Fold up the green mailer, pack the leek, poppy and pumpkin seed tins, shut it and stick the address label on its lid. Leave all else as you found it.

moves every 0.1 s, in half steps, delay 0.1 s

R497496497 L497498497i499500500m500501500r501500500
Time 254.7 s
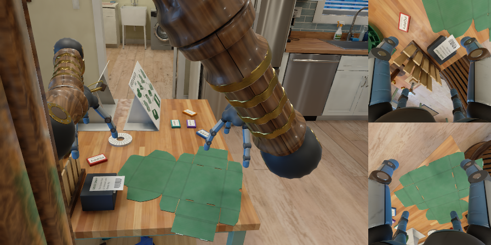C528 R554635462500600500401500484195t500390679i609500679m500609679r391500679e553570357 L418623448500600500599500516195t500610679i610500679m500390679r390500679e441560346

R499470499t500506500i494500500m500494500r506500500 L497470497t500494500i494500500m500506500r506500500
R500428497t500512500i489500500m500489500r511500500 L499426499t500488500i488500500m500512500r512500500
R499400496t500511500i489500500m500489500r511500500 L499396499t500489500i488500500m500512500r512500500e529458522
R499396496t500509500i489500500m500489500r511500500 L499390496t500491500i489500500m500511500r511500500e552428525
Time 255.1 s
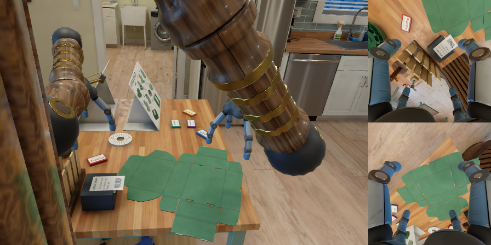C528 R555625462500600500401500484182t500399679i601500679m500601679r399500679e554568357 L418613448500600500599500516182t500601679i601500679m500399679r399500679e443558347

R499396499t500506500i489500500m500489500r511500500e545452521 L499392496t500494500i489500500m500511500r511500500e569396528
R497396500t500505500i489500500m500489500r511500500e569424519 L499392499t500495500i489500500m500511500r511500500e572376531
R489398503499500504500t500505500i489500500m500489500r511500500e577408522 L499418499t500495500i489500500m500511500r511500500e551402523
R476402507500504508500t500507500i489500500m500489500r511500500e572402525 L497462497t500493500i489500500m500511500r511500500e521454513
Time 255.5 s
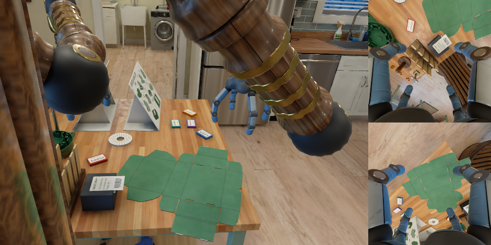C528 R554603462500600500401500485160t500408679i588500679m500588679r412500679e564558360 L418590448501600501599499516160t500592679i587500679m500413679r413500679e456538352

R452424516500508517500t500508500i489500500m500489500r511500500e555412531 Lt500492500i489500500m500511500r511500500
R426454527501510527500t500508500i489500500m500489500r511500500e535428533 Lt500491500i489500500m500511500r512500500
R409484535501512533500t500508500i489500500m500489500r511500500e508466534 Lt500491500i488500500m500512500r512500500
R407502537502514534500t500509500i489500500m500489500r511500500e480512531 L500500497t500491500i488500500m500512500r512500500
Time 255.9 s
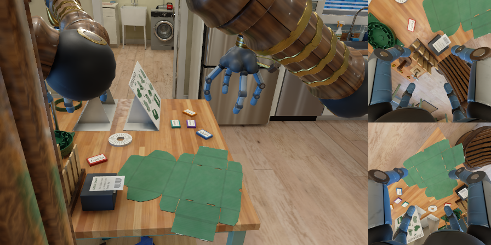C528 R542590467487599501401487491138t500417679i575500679m500575679r425500679e576540365 L418587448500600500599500516137t500582679i574500679m500426679r426500679e459532353

R406510535502514534500t500509500i488500500m500488500r512500500e464538526 Lt500491500i488500500m500512500r512500500
R408514534502514534500t500509500i488500500m500488500r512500500e459544523 Lt500491500i488500500m500512500r512500500
R406514535502516534500t500509500i488500500m500488500r512500500e456546521 Lt500490500i488500500m500512500r512500500
R406514535502516534500t500511500i487500500m500487500r513500500e454548516 Lt500488500i488500500m500512500r512500500
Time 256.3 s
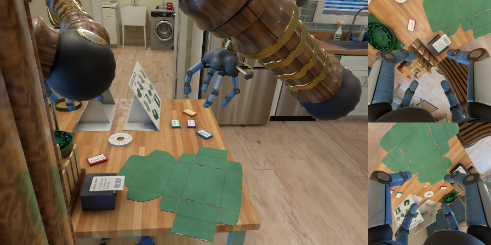C528 R521592476464593505407464501113t500428679i561500679m500561679r439500679e570545371 L418588448500600500599500516111t500571679i560500679m500440679r440500679e459532353

R406512535504514533500t500512500i487500500m500487500r513500500e447552515 Lt500488500i487500500m500513500r513500500
R403514535504514533500t500512500i493500500m500493500r507500500e439558512 Lt500488500i494500500m500506500r506500500
R406516535504516533500t500513500i494500500m500494500r506500500 Lt500487500i494500500m500506500r506500500
R406516535504516533500t500513500i496500500m500496500r504500500 Lt500487500
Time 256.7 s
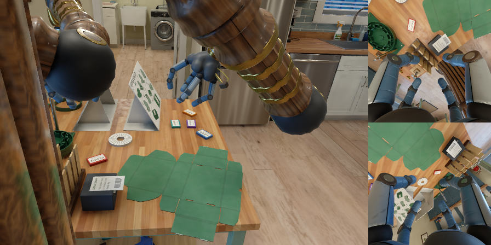C528 R498595485441580512421440511083t500445679i548500679m500548679r452500679e556559375 L418588448500600500599500516082t500554679i548500679m500452679r453500679e459532353

R406514535504516533500t500504499i493500498m500493498r507500498 Lt500496499i491500498m500509498r509500498
R405514534504516533500t500511496i481500493m500481493r519500493 Lt500489496i480500493m500519493r519500493
R430512523504512524500t500503499i497500499m500497499r503500499 Lt500496499i496500499m500504499r504500499
R467506509t500510497i491500497m500491497r509500497 L497498497t500498501i506500502m500494502r494500502
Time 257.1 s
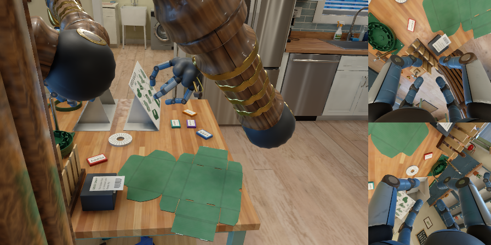C528 R480598492427566519436425517061t500455677i536500676m500536676r464500676e547566377 L418588448500600500599500516059t500544677i534500676m500465675r465500675e459532353

Rt500499502i510500504m500510504r490500504e501498501
R499498496 Lt500502501
Ri509500503m500509503r491500503
hold
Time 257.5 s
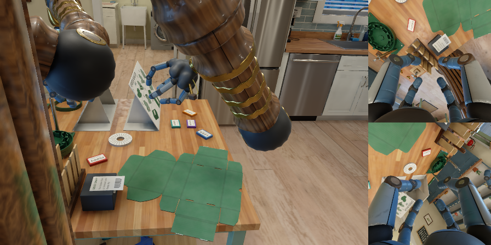C528 R478598493426564521438423517067t500456678i542500679m500543679r458500679e545567376 L418588448500600500599500516069t500545679i544500679m500456679r456500679e459532353

Rt500499500 Lr499500500
hold
R496496496 L496498496
hold
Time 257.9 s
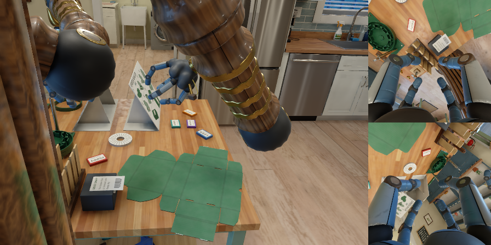C528 R478598493426564521438423517070t500455679i545500679m500545679r455500679e545568376 L418588448500600500599500516069t500545679i544500679m500456679r455500679e459532353

R496496496
L497498497
hold
L497498497
hold
L499496499
L500496500501500499500
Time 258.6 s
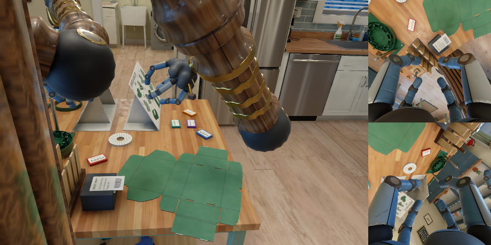C528 R478598493426564521438423517070t500455679i545500679m500545679r455500679e545568376 L418587448500600500599500516069t500545679i544500679m500456679r455500679e459532353

L501494501503500500500e494508503
L503492506503500500500e491514503
L504492507504500499500e491512506
L504492507504500499500e493510504
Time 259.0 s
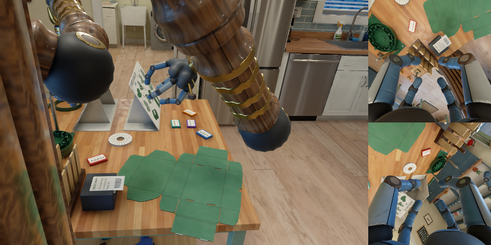C528 R478598493426564521438423517070t500455679i545500679m500545679r455500679e545568376 L419586449500600501599500516070t500545679i544500679m500456679r455500679e458534353

L507490507504502499500e491512503
L510488510506502497500e489516503
L511488511507502499500e487518504
L513488510507502499500e487520504
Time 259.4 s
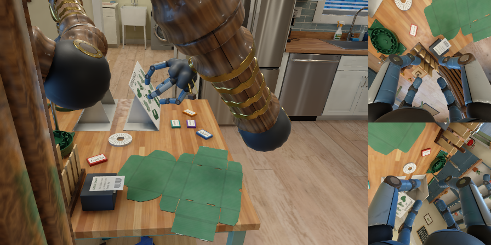C528 R478598493426564521438423517070t500455679i545500679m500545679r455500679e545568376 L421584452501600505599498515070t500545679i544500679m500456679r455500679e456538353

L517486509506502497500e486522503
L520486509506502497500e483524503
L520486509507504499500e483524503
L521488507507504499500e480526503
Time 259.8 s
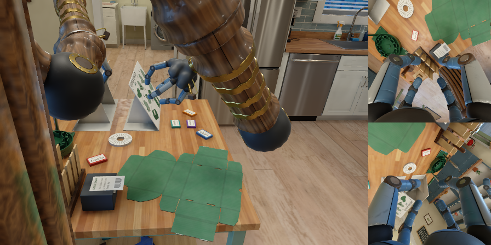C528 R478598493426564521438423517070t500455679i545500679m500545679r455500679e545568376 L425582455502600509599497513070t500545679i544500679m500456679r455500679e453542353

L525488506506506497500e477528502
L528488503506506497500e477528502
L530490502507508499500e476530501
L531490500507508499500e473532501
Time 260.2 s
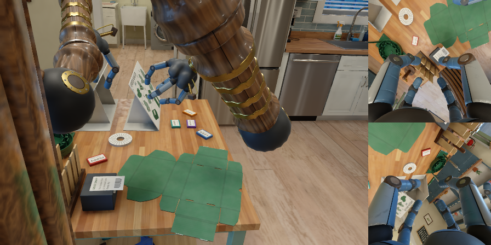C528 R478598493426564521438423517070t500455679i545500679m500545679r455500679e545568376 L431579457503599514600496509070t500545679i544500679m500456679r455500679e449548352

L530490499507510499500e472532502
L527490499508510500500e469532502
L524492499508510503500e467532504
L520492500510512504500e466532505
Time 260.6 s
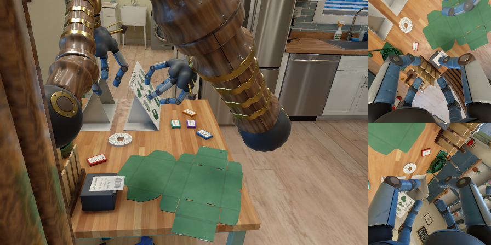C528 R478598493426564521438423517070t500455679i545500679m500545679r455500679e545568376 L439577458503598520600497501070t500545679i544500679m500456679r455500679e441558351

L515492504511514506500e465532507
L510490507515514507500e462530506
L506488509517514509500e460530505
L501486510518514510500e459528506
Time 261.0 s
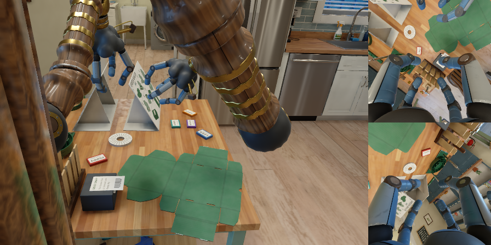C528 R478598493426564521438423517070t500455679i545500679m500545679r455500679e545568376 L442576459500596527600503492070t500545679i544500679m500456679r455500679e435563352

L500486511518514513500e459528506
L500486511520516514500e457528508
L504488510521518513500e456530504
L507492504520518512500e453528501
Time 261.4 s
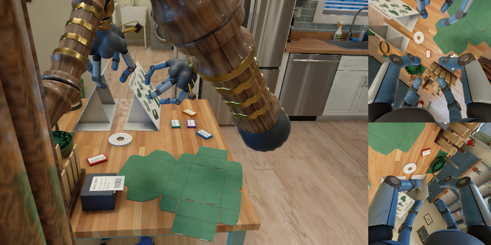C528 R478598493426564521438423517070t500455679i545500679m500545679r455500679e545568376 L442572463494591541597515482070t500545679i544500679m500456679r455500679e425570353

L510496499518520513500e453528498
L513502493517522514500e453528495
L519508488517522514500e452528491
L523510483517522512500e452528491
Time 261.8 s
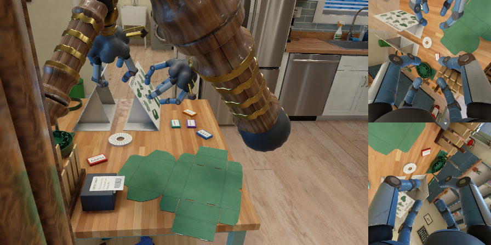C528 R478598493426564521438423517070t500455679i545500679m500545679r455500679e545568376 L445572464491583555590530469070t500545679i544500679m500456679r455500679e412578351

L527514479514524509500e452526491
L529516478511524506500e453522492
L527512479507522502500e456516498
L524508482506520497500e460512505
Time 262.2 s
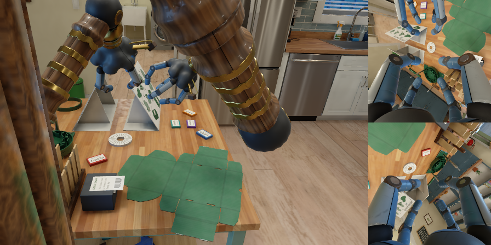C528 R478598493426564521438423517070t500455679i545500679m500545679r455500679e545568376 L451575461495577563583539459070t500545679i544500679m500456679r455500679e404583349

L520502489502518493500e466508511
L513496496499514490500e471502517
L508488500499512487500e474498522
L506486503497512486500e474498522
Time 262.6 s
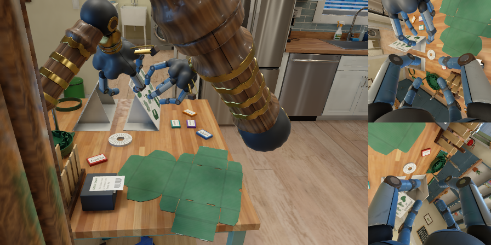C528 R478598493426564521438423517070t500455679i545500679m500545679r455500679e545568376 L457575459506576565578537450070t500545679i544500679m500456679r455500679e396585350

L503484503496510484500e474498525
L500482503496510484500e474496528
L497482503496510484500e473496526
L496482501495510486500e473494526
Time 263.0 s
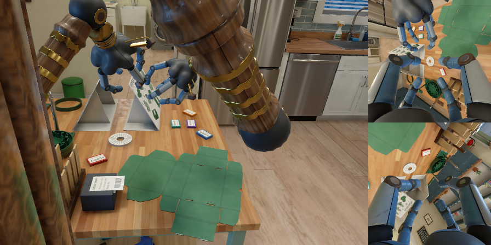C528 R478598493426564521438423517070t500455679i545500679m500545679r455500679e545568376 L458573459519576562577527443070t500545679i544500679m500456679r455500679e390585355

L496480499496510487500e471494525
L497480497496508487500e468494525
L494482497497508489500e468494525
L492480497499508490500e468492525
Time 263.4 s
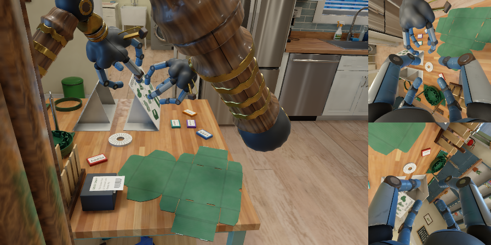C528 R478598493426564521438423517070t500455679i545500679m500545679r455500679e545568376 L459568460532575558575517437070t500545679i544500679m500456679r455500679e382584361

L492476497500508492500e467490526
L492474500502506493500e467488529
L490474501503504494500e467488529
L489472503504504499500e466486531
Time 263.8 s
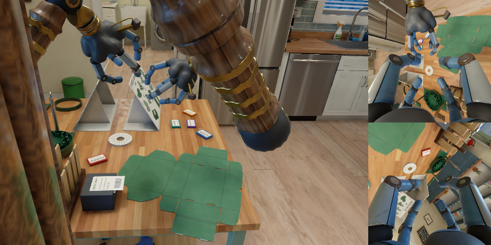C528 R478598493426564521438423517070t500455679i545500679m500545679r455500679e545568376 L458564460538573557573514433070t500545679i544500679m500456679r455500679e377582364

L487472504507502502500e464482532
L486474505510500502500e461482532
L486476505510500502500e458482532
L483480505510500504500e458480532
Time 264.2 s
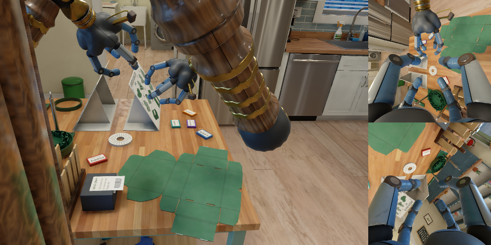C528 R478598493426564521438423517070t500455679i545500679m500545679r455500679e545568376 L455559461538570560573518433070t500545679i544500679m500456679r455500679e369579370

L480482505510498504500e456480529
L477488505508498506500e454480525
L475494502508498506500e453478523
L475500500507500507500e450480520
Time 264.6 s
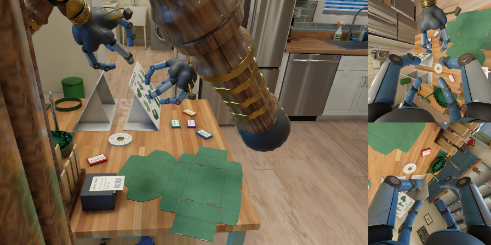C528 R478598493426564521438423517070t500455679i545500679m500545679r455500679e545568376 L452555463535567566573525436070t500545679i544500679m500456679r455500679e359576376

L473504498507500507500e452480519
L470508498506498509500e452480516
L469512497506498509500e452480513
L469516497504498507500e450480509
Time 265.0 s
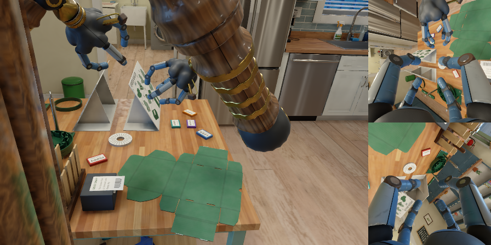C528 R478598493426564521438423517070t500455679i545500679m500545679r455500679e545568376 L446556464530565570572533438070t500545679i544500679m500456679r455500679e348572379

L466520494503498509500e452480508
L465522492503500509500e452480505
L466524491501500507500e453482503
L463526491500498508500e456482504
